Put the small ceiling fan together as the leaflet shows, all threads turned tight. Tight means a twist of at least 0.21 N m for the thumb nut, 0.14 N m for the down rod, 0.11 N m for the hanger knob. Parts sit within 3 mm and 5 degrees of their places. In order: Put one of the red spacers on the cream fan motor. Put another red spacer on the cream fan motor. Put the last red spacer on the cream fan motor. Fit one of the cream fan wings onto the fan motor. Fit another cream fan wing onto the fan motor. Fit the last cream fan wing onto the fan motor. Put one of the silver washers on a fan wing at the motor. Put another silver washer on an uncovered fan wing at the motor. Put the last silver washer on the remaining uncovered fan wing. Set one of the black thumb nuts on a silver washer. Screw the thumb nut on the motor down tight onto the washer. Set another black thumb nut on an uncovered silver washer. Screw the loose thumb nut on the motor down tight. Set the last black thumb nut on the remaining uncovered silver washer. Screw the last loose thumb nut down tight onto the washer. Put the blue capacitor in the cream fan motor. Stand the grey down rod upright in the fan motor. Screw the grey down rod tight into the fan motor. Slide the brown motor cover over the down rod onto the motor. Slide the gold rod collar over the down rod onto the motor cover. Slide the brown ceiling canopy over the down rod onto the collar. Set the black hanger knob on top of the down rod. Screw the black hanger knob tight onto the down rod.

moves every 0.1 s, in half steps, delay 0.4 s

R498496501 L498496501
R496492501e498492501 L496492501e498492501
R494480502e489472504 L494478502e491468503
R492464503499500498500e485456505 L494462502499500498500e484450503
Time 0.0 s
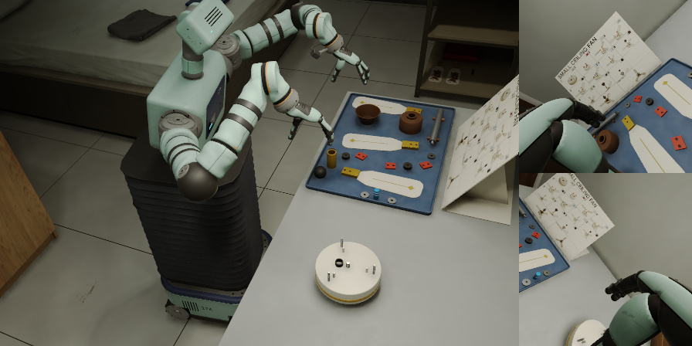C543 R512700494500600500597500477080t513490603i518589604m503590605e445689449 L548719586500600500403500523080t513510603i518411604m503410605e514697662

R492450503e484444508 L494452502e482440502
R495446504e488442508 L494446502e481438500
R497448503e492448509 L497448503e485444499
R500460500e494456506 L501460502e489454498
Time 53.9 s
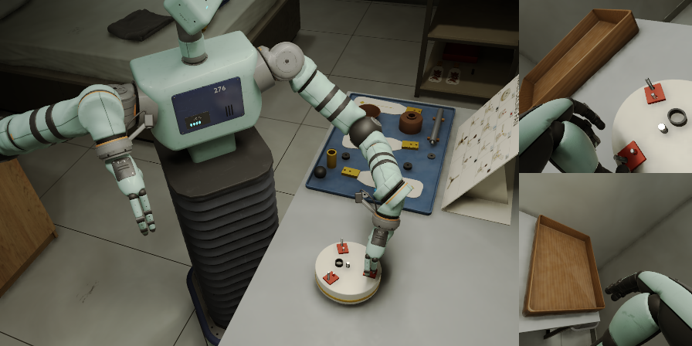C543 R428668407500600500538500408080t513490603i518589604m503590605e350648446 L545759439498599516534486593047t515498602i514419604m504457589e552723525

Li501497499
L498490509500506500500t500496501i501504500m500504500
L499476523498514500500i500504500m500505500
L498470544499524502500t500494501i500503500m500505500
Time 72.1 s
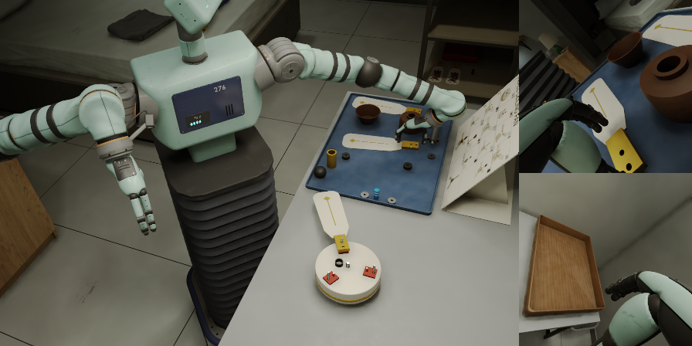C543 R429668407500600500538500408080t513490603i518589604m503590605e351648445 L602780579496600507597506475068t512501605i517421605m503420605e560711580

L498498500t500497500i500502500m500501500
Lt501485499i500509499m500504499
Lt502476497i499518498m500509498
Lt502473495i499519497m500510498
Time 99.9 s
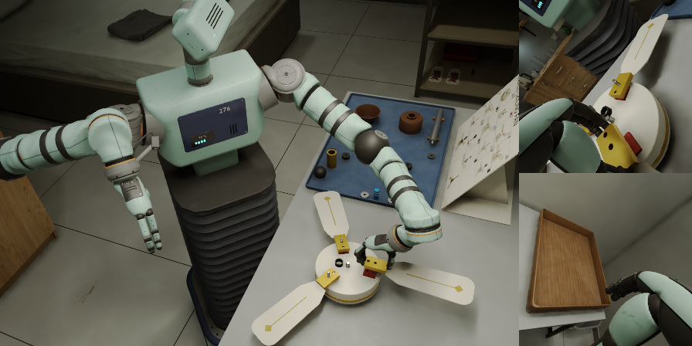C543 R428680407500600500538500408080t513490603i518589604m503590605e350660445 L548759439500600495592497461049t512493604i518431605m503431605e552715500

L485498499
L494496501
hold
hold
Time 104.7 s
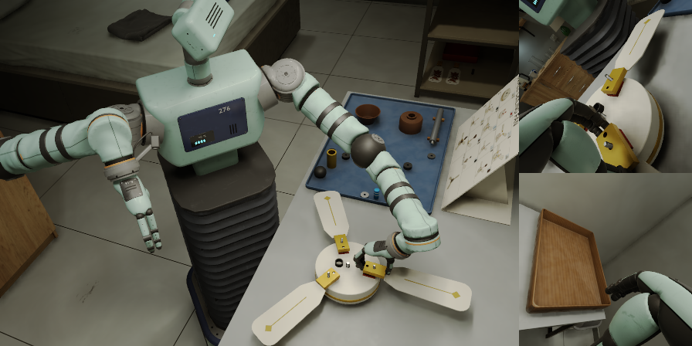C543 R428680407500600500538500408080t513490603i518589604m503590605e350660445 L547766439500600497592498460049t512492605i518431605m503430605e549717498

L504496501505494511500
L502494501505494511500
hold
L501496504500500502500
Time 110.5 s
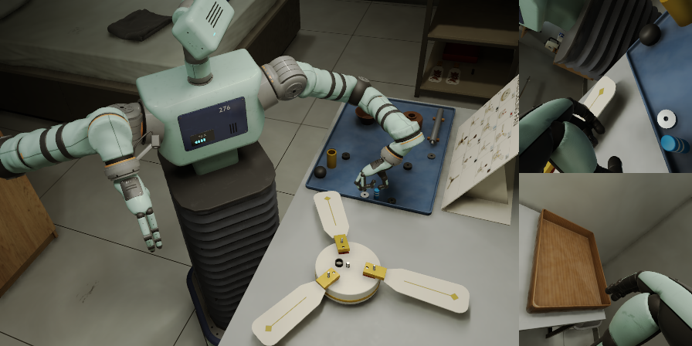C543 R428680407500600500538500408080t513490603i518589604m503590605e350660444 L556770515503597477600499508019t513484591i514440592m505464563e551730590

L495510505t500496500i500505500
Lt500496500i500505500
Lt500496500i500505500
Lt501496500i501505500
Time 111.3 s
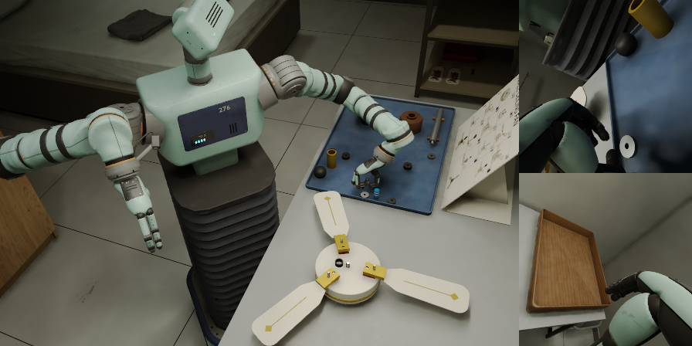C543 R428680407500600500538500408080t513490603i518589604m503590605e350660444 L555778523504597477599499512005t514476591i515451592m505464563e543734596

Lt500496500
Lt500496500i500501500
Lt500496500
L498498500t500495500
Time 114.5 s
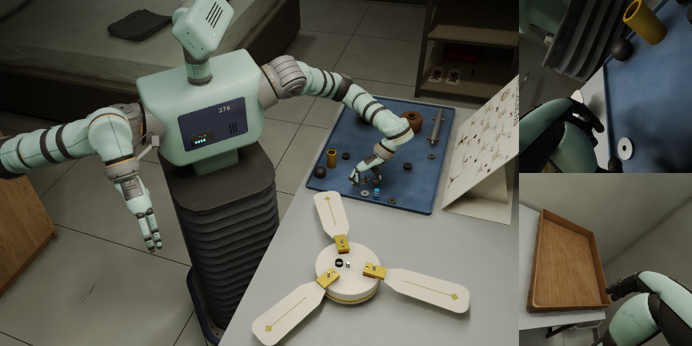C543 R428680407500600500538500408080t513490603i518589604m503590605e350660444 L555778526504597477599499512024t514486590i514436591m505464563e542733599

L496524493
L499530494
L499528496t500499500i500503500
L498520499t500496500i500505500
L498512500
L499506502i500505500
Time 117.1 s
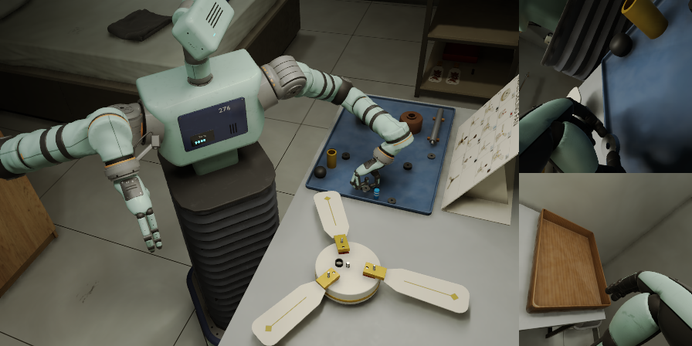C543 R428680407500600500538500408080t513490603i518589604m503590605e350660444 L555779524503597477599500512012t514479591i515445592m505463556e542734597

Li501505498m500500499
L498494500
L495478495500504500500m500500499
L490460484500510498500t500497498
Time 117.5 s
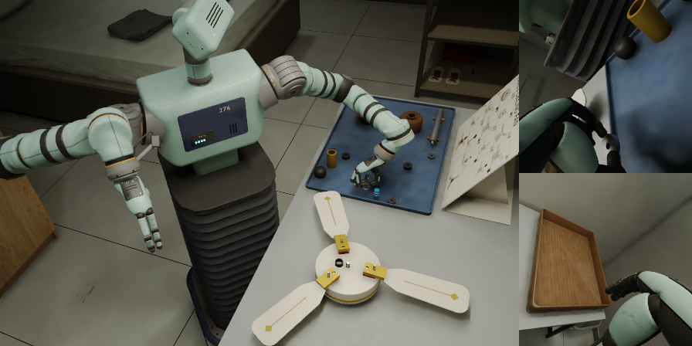C543 R428680407500600500538500408080t513490603i518589604m503590605e350660444 L555778524503597477599500512012t515479591i514445592m505463555e543733597

L483450463499516496500m500500499
L474450442499520496500i501506498
L465454422499526496500t499496498e557490427
L458458407499530496500i501507497m500500499e558496404
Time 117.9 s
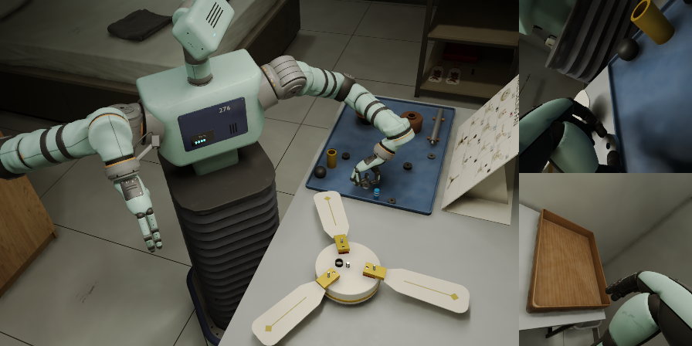C543 R428680407500600500538500408080t513490603i518589604m503590605e350660444 L554774523503597477600499509012t515479591i515445592m505463554e546730597

L455464397499532494500t499495498e554500387
L454470394497532495500t500495497
L454472394495532495500
L454474394495532495500
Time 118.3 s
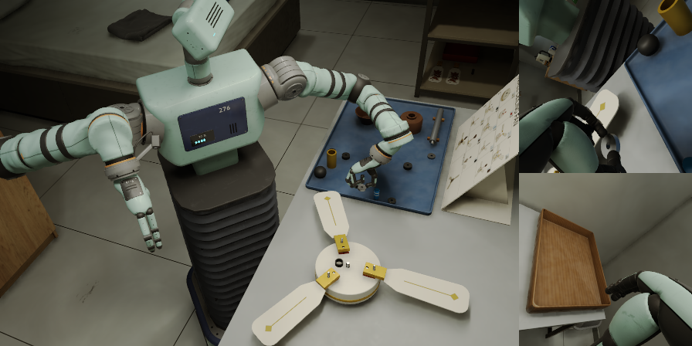C543 R428680407500600500538500408080t513490603i518589604m503590605e350660444 L547764506502597477599496490012t514479591i515445592m505463554e558727581

L458478399495530497500
L462484406495528497500e490506379
L469494421495524497500e480510398
L475506438498520499500
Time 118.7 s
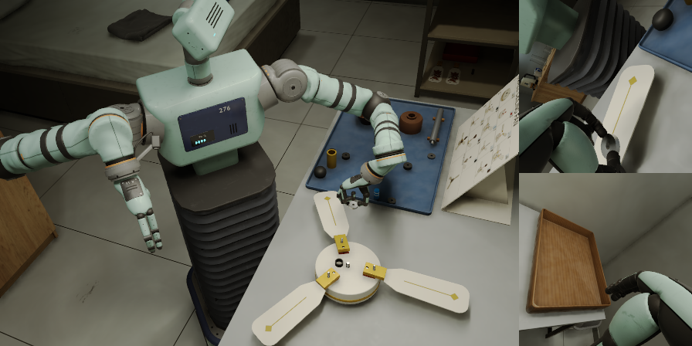C543 R428680407500600500538500408080t513490603i518589604m503590605e350660444 L537759482500597475594491466012t514478591i514445592m505463553e566727553

L483516463498514499500
L492520483498508499500
L497512497498504500500
hold
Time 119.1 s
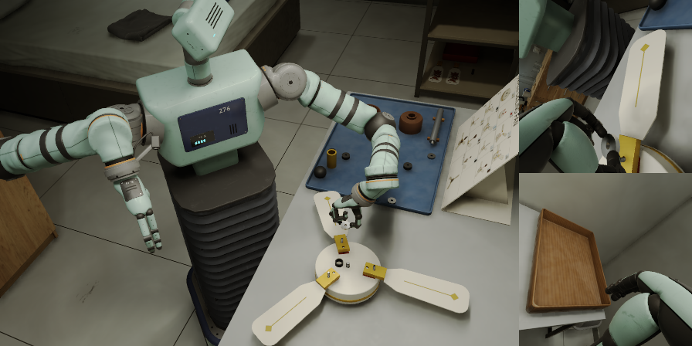C543 R428680407500600500538500408080t513490603i518589604m503590605e350660444 L531758465497597474585489449012t515478591i514445592m505463553e563728531

hold
hold
L499500502
L501502504
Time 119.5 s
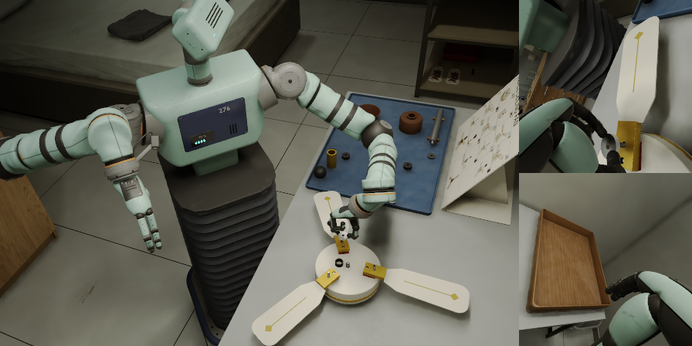C543 R428680407500600500538500408080t513490603i518589604m503590605e350660445 L530762462496596473583488446012t515478591i514445592m505463553e561730528

L499502504
L497502503
L496502501
L496502501
hold
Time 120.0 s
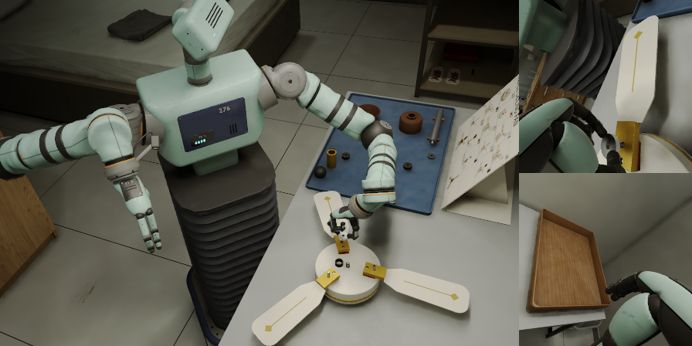C543 R428680407500600500538500408080t513490603i518589604m503590605e350660444 L530762462496596473583488446012t515478591i514445592m505463553e561730529

L499500502
L500502502
L500502502
L500502502
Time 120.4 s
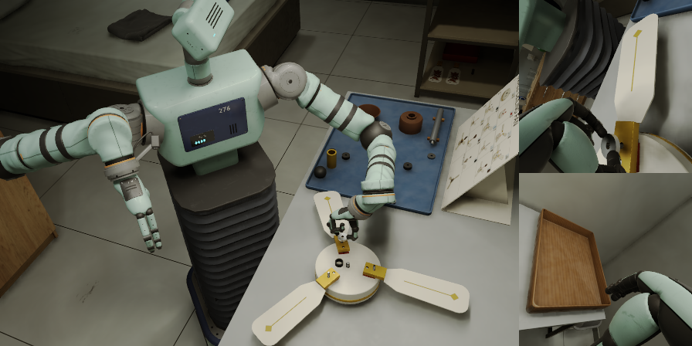C543 R428680407500600500538500408080t513490603i518589604m503590605e350660444 L529763462496596473583488446012t515478591i514445592m505463553e560731529

L500502502
hold
hold
hold
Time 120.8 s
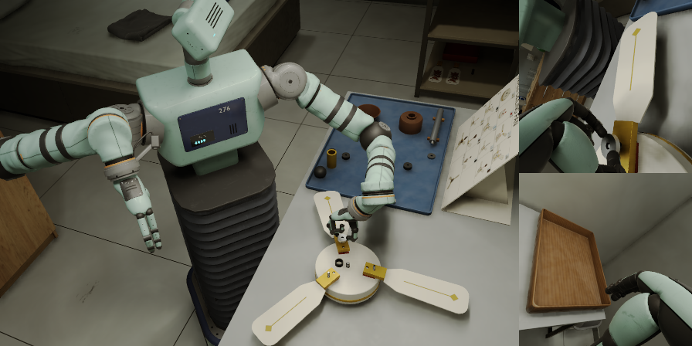C543 R428680407500600500538500408080t513490603i518589604m503590605e350660444 L529764462496596473583488446012t515478591i514445592m505463553e560732529

hold
hold
L501498504
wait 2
L501502504
L501506504
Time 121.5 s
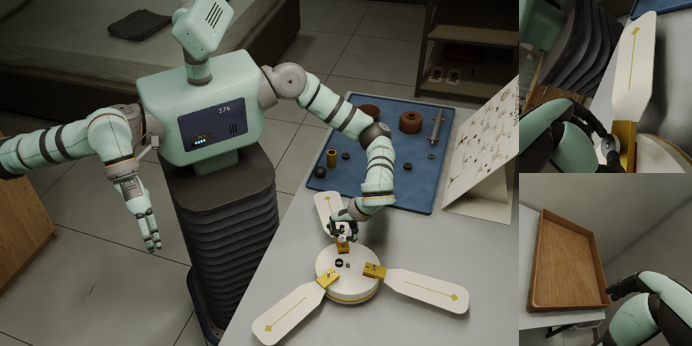C543 R428680407500600500538500408080t513490603i518589604m503590605e350660444 L529765462496596473583488446012t514478591i514445592m505463553e560732529

L500506502
L500504502
hold
hold
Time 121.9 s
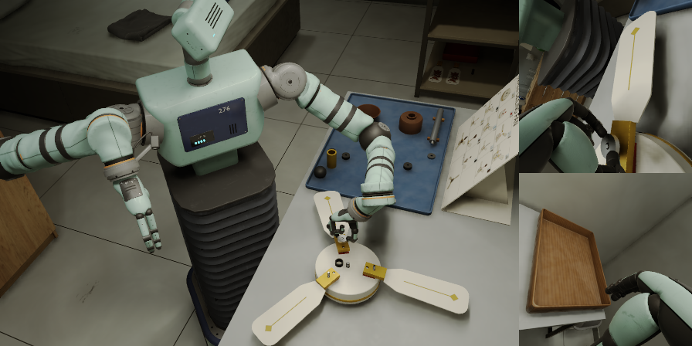C543 R428680407500600500538500408080t513490603i518589604m503590605e350660444 L529765463496596473583488446012t514478591i514445592m505463553e559732529

hold
Lt500497499i501504499
Lt499500500i500501500
Lt500501500i500499500
Lt500502500i500498500
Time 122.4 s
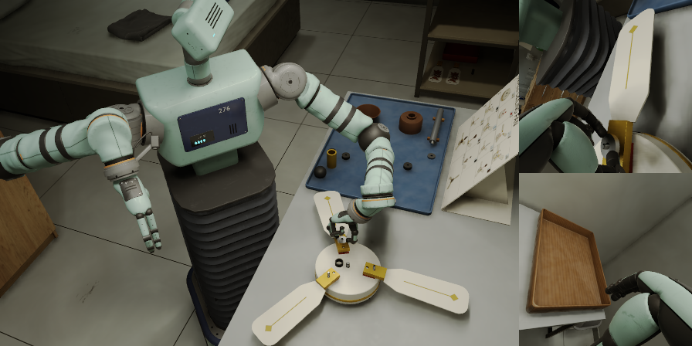C543 R428680407500600500538500408080t513490603i518589604m503590605e350660444 L529766462496596473583488446012t514478591i514445592m505463553e559733529

Lt500503500i500497499
Lt500507501i499492500m500501504
Lt500506500i499492500m500501506
Li499494500m500501506
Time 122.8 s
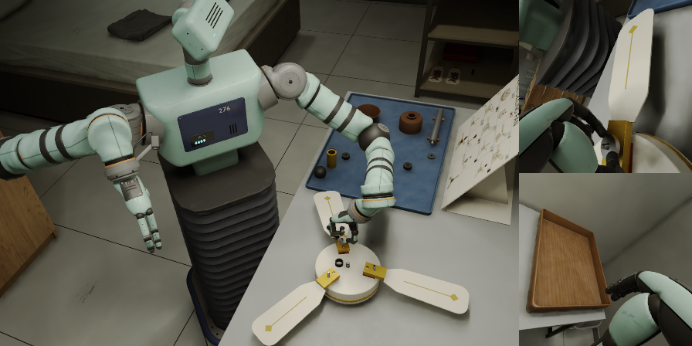C543 R428680407500600500538500408080t513490603i518589604m503590605e350660444 L529766463496596473583488446013t514479591i514444592m505463553e559733529

Lm500500505
Lm500500504
hold
hold
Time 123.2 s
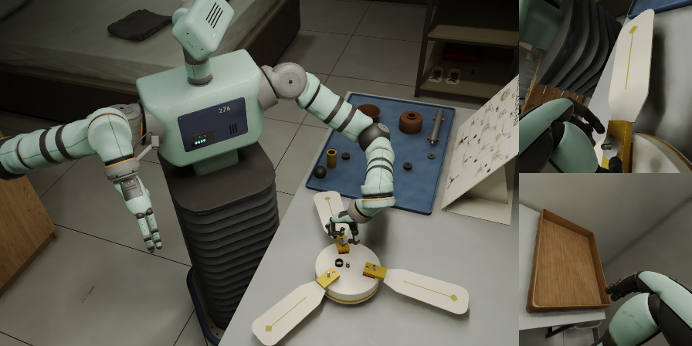C543 R428680407500600500538500408080t513490603i518589604m503590605e350660444 L529766463496596473583488446023t513486591i514436592m505464558e559733529

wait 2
L500494502
L500486502
L499478502
L499474502
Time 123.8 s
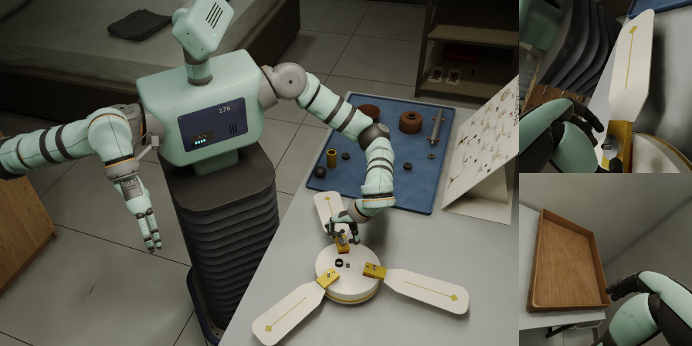C543 R428680407500600500538500408080t513490603i518589604m503590605e350660444 L529766463496596473583488446024t514486591i513435592m505464562e559733529

L504470509t500495500i500505500
L514466523504500499500
L528476543507502496500i501505500
L541496562509504496500i501505500e521482546
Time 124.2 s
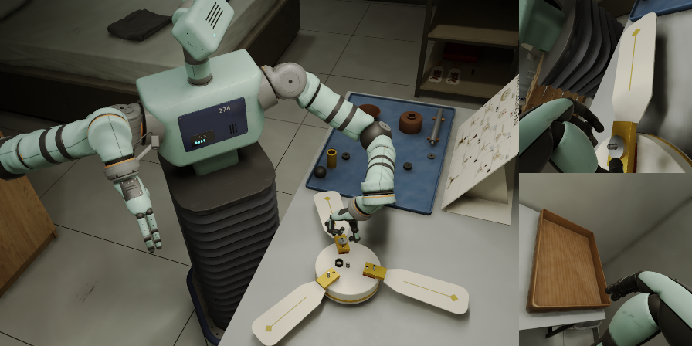C543 R428680407500600500538500408080t513490603i518589604m503590605e350660444 L529763463496596473583488446024t514486591i513435592m505464562e561730529

L553512578509504496500i501505500
L559522587511506493500t501498500i501505500
L564526590513506493500t501497500i501505500
L568526589513506493500t500496500i500505500
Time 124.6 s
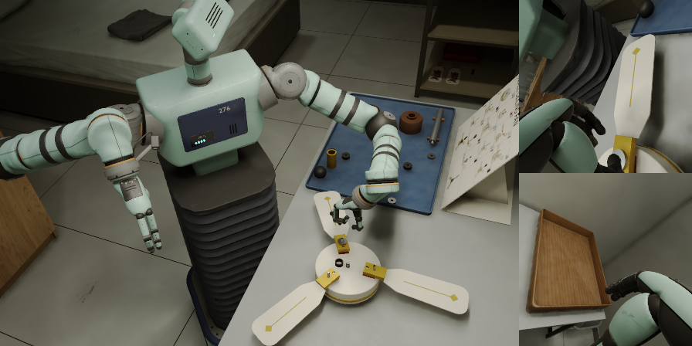C543 R428680407500600500538500408080t513490603i518589604m503590605e350660444 L535759471498597477582489444016t514481591i514441592m505464562e565725536

L570524586511506495500t500496500i500505500e505480565
L572526586512504497500t500496500i500505500e501484557
L572526580514502499500i501505500e499484548
L570526572514500499500t501497500i501505500
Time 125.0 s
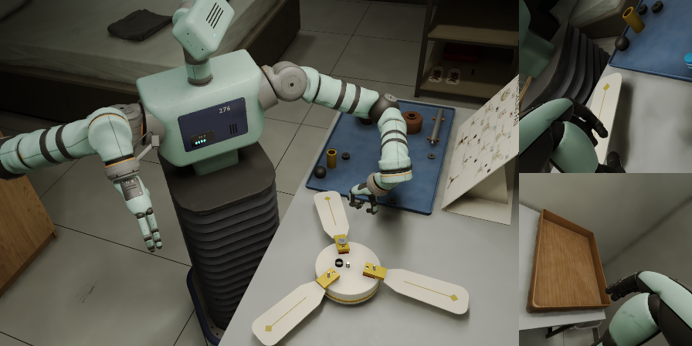C543 R428680407500600500538500408080t513490603i518589604m503590605e350660444 L550765491502599485579490440010t514478591i515447592m505464562e569720552

L559528560513500501500t500496499i500505499
L548530546511498502500i500505499e502490510
L534528531507498503500t500496499e502496500
L520524516t500496500
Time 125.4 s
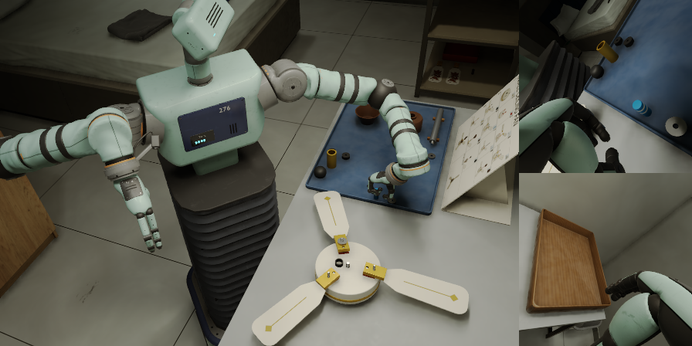C543 R428680407500600500538500408080t513490603i518589604m503590605e350659444 L566770508502600494578495438003t514474591i516453592m505464562e569716564

L508516508502500500500t500496500i500501500
L501506504t500496500
Lt500495500
Lt500495500
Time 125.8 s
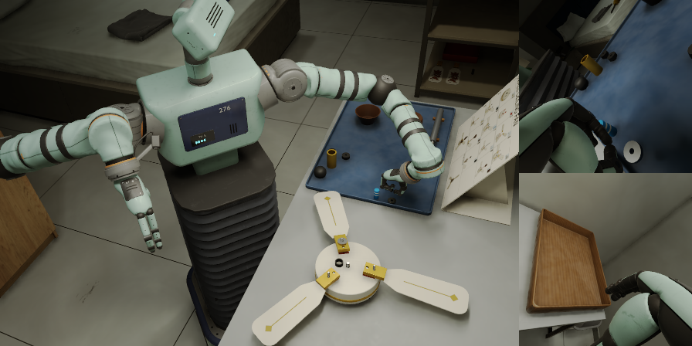C543 R428680407500600500538500408080t513490603i518589604m503590605e350660444 L574777515499600499579500439000t515470590i516457591m505464562e569716565

Lt500500499i500501499
Lt501498498i501503498m500500499
Lm500500498
L496496501m500500497
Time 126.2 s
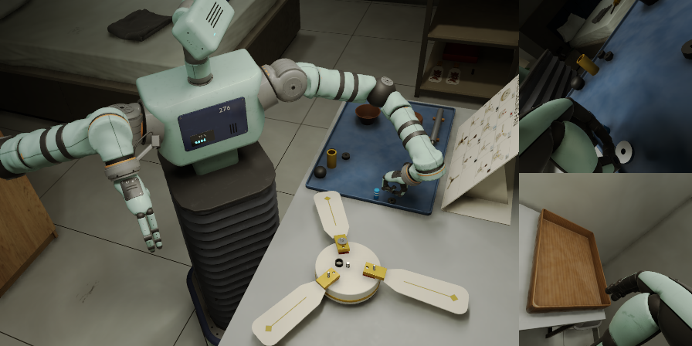C543 R428680407500600500538500408080t513490603i518589604m503590605e350660444 L574778515500600500579500439000t514466591i516457592m505464562e569717565

Lt500498499i500503499
Lm500500498
Lm500499498
hold
L498498500
L497506503
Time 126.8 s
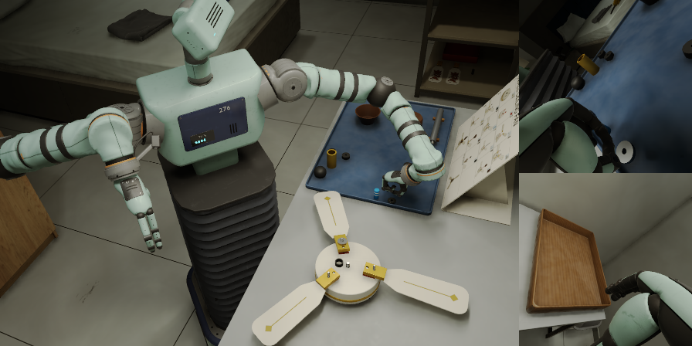C543 R428680407500600500538500408080t513490603i518589604m503590605e350660444 L574778515500600500579500439000t515467590i516458591m505464559e569717565

L493514506i500502499
L491518506
L493520506
L495518503
L496514501
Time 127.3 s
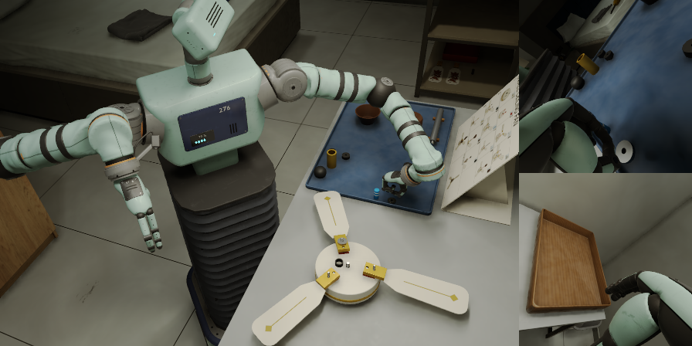C543 R428680407500600500538500408080t513490603i518589604m503590605e350660444 L574780516500600500579500439000t514467590i516458592m505463557e568718565

L498510500t500498499i500501499
L499506502
L503502503
L507500504
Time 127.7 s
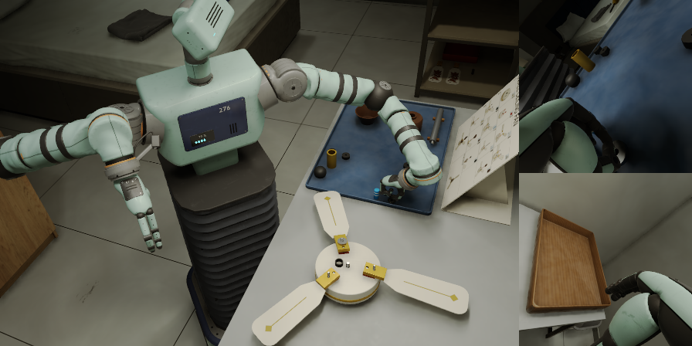C543 R428680407500600500538500408080t513490603i518589604m503590605e350660444 L573784516500600500579500439000t514467590i516458592m505463557e567722565

L512498506i501502499
L512498506t501496498i501503498
L507492503t501501500i500498500m500500501
L504484499t500510501i499488501m500501503
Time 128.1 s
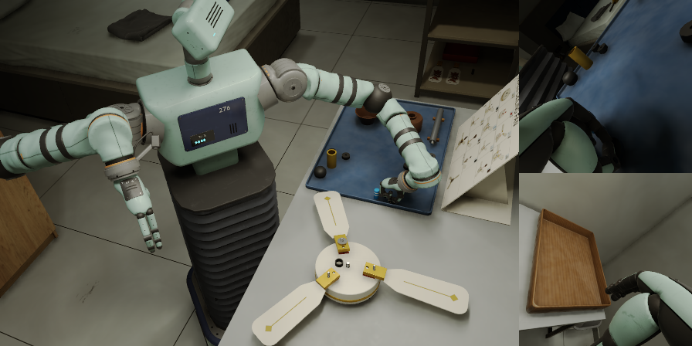C543 R428680407500600500538500408080t513490603i518589604m503590605e350660444 L573786516500600500579500439000t514467590i516458591m505463557e566722565

L501474498t499515500i498482501m500500504
L500468498t499514501i497483500m500500504
L500470498t499511501
L501474498t500502500i499499500
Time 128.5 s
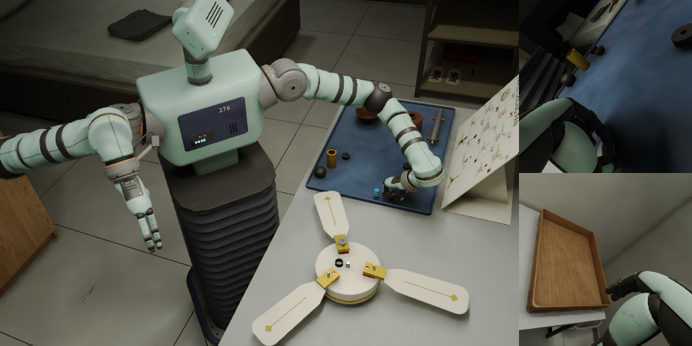C543 R428680407500600500538500408080t513490603i518589604m503590605e350660444 L575785517500600500579500439000t515467590i517456591m505463558e567721564

L500484500t499505500i499496500
Lt500503499
hold
hold
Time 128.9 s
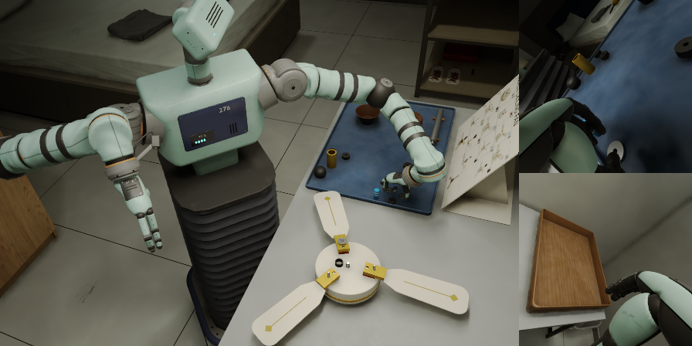C543 R428680407500600500538500408080t513490603i518589604m503590605e350660444 L576779516500600500579500439019t514482591i514439591m505463562e569717564

L498496500
hold
hold
hold
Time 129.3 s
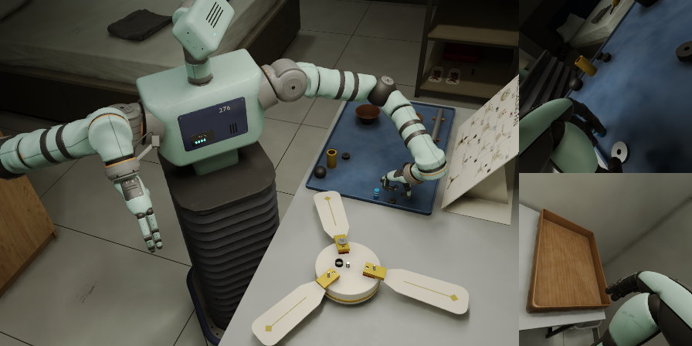C543 R428680407500600500538500408080t513490603i518589604m503590605e350660444 L576778516500600500579500439024t514485590i513435592m505463562e569716565

L494492501500506500500t499499500i500501500
L490488500500510500500t500497500i501504499m500500499
L490494500500512500500t500499500i500501500m500501500
L493504497500510500500t500497500i500503499m500500499
Lt500501500i500501500m500500501
Lt500499500i500503500m500500499
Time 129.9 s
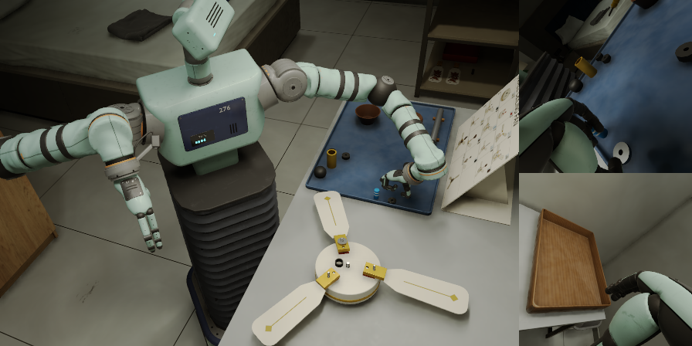C543 R428680407500600500538500408080t513490603i518589604m503590605e350660444 L575777516500600500577500436022t513485590i513436591m505463562e569715564

Lt500501500i500499500m500500501
hold
L499500502i500498500
L497512503
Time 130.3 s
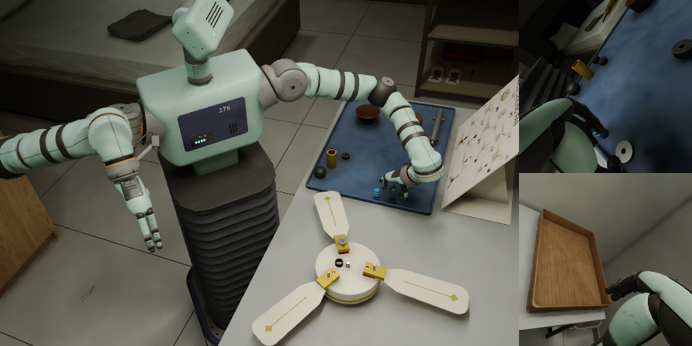C543 R428680407500600500538500408080t513490603i518589604m503590605e350660444 L574778515500600500574500432019t513483590i514439591m505463562e569716564

L496524501
L498528500e488532494
L498526500t501498500i500502500
L498520500t501495500i500504500
L499514502i500504500
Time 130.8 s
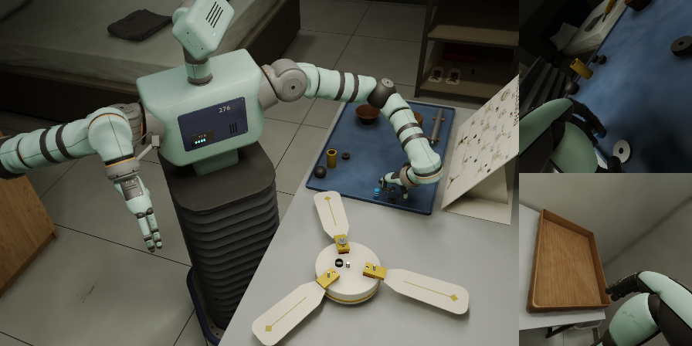C543 R428680407500600500538500408080t513490603i518589604m503590605e350660444 L574781515500600500574500432021t513484590i514437591m505463563e568719563

Li500504500
Li500504500
Lt499498500i500504500
Lt499498500i500504500
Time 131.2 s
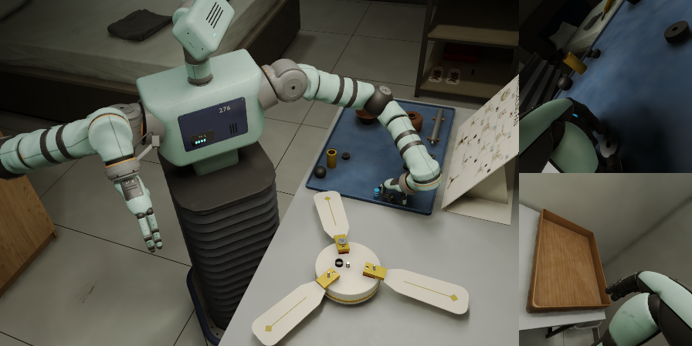C543 R428680407500600500538500408080t513490603i518589604m503590605e350660444 L574787515500600500574500433016t515481590i514440591m505463563e566723563

Lt499500500i500500501
Lt499499499i500502499m500500499
Lt500497498i501504498m500500497
Lt500495498i501505497
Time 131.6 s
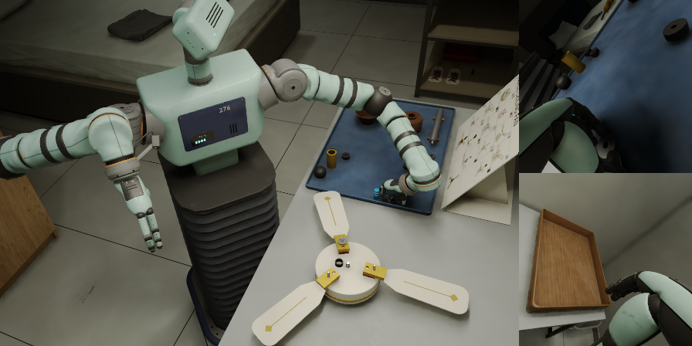C543 R428680407500600500538500408080t513490603i518589604m503590605e350660444 L574787516500600500574500433012t515479590i514444591m505463563e566724563

L498492500t500497499i501504498m500500497
L498486500i500504499m500500497
L498480500t499498500i500503500
L498476500m500500497
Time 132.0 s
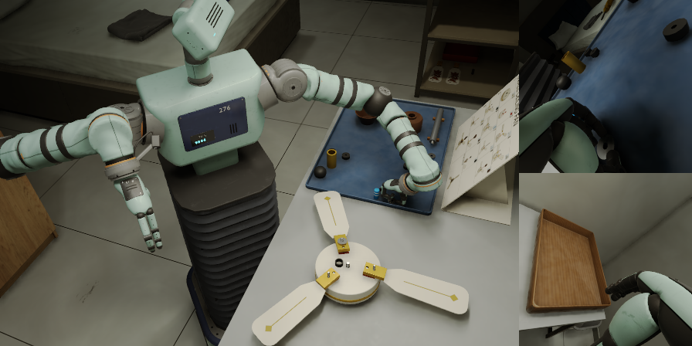C543 R428680407500600500538500408080t513490603i518589604m503590605e350660444 L574787516500600500574500433011t515478590i515444591m505463560e566724562

L499474502
L499472502t500497499i500504499
L498474500
L498478500
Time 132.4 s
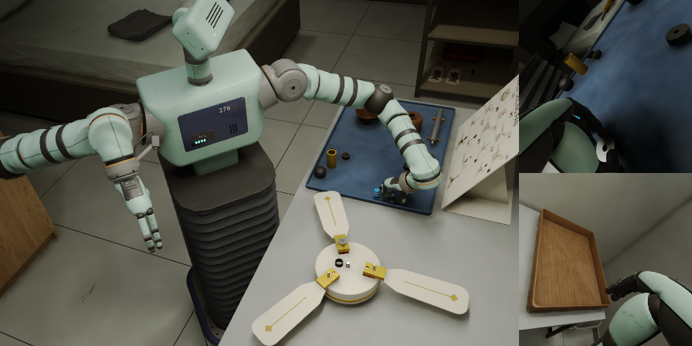C543 R428680407500600500538500408080t513490603i518589604m503590605e350660444 L574784515500600500574500432011t515478591i514445592m505463557e567721563

L498486500
hold
hold
hold
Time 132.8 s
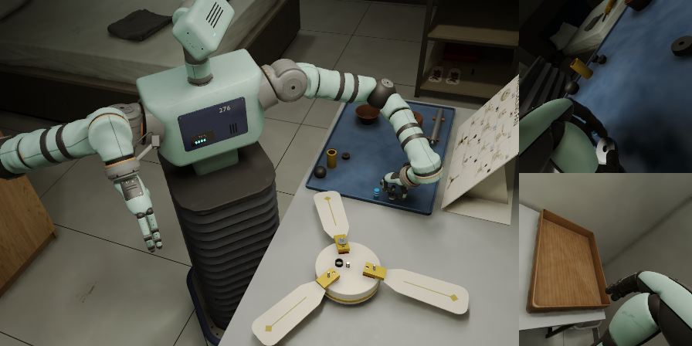C543 R428680407500600500538500408080t513490603i518589604m503590605e350660444 L574779515500600500574500432011t514478591i514445592m505463556e569717564

L494480491500494498500
L489464478497486497500
L480460458497478495500
L471464437497474495500
L464468418497470495500
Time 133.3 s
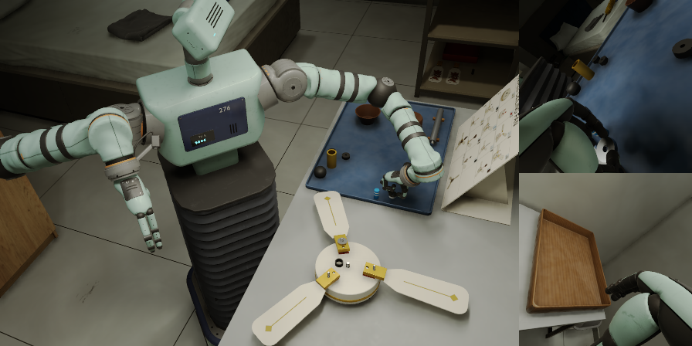C543 R428680407500600500538500408080t513490603i518589604m503590605e350660444 L574777514500600500575500434011t514478591i514445592m505463556e569716563

L461468404497468495500t501496499i501504498e500518440
L459468397497468495500i501505498
L461468394497468497500t501495498m500499498
L461468394497468497500t501494497i501506497
